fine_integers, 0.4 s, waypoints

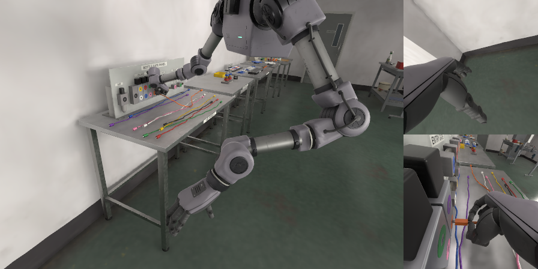R 322 -742 92, 26 -34 -90, -88 -48 -7, 0, tips 14 38 109, 22 54 110, 5 45 63, -12 43 56, -28 40 51. L 309 393 64, 0 0 -100, -100 0 0, 96, tips 15 12 123, 26 -105 124, 5 -106 125, -16 -106 122, -40 -102 103. Base. Camera 409 810 542, -24 -86 -45, -97 24 5
32186,-74235,9186,24933,-15048,6085,0,1405,3845,10867,2151,5437,10979,500,4484,6279,-1180,4311,5550,-2772,4004,5109,30911,39283,6384,-22210,22201,10,9600,1502,1197,12309,2592,-10542,12444,500,-10619,12530,-1611,-10633,12169,-3972,-10202,10318,0,0,0

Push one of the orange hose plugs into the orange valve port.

33661,-75338,9866,24929,-15003,6209,32,1716,5030,10165,2051,4237,10187,500,4486,6271,-1161,4320,5552,-2750,4011,5103,30686,39481,6397,-22211,22201,44,9600,1500,1194,12310,2591,-10540,12445,500,-10616,12531,-1611,-10632,12169,-3972,-10201,10319,-7,2,1
